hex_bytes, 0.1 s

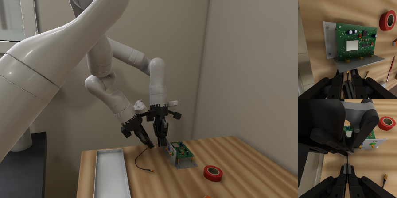R 19 373 659, 57 81 14, 24 0 -97, 1. L 69 372 679, 11 91 -40, 25 -41 -87, 16. Camera 425, 1 28 96, 100 -5 0

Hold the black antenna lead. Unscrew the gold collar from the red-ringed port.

8007FF800800800800FE880A81080091C7F5801CFC
